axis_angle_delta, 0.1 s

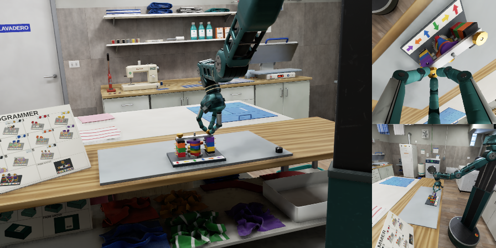R 445 -376 135, 27 -13 -95, 87 -38 30, 15, tips 0 -18 152, 12 7 150, -13 8 150. Base. Camera -143 789 473, 50 -83 -23, -86 -50 -5

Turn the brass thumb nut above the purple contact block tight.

position: 0.0 0.0 -0.2; rotation: 0.02 0.00 -1.00 27.5; gripper: 0.1; thumb: 0.0 0.6 -0.2; index: -0.4 -0.2 -0.2; middle: 0.3 -0.1 -0.2
base: 0.0 0.0 0.0
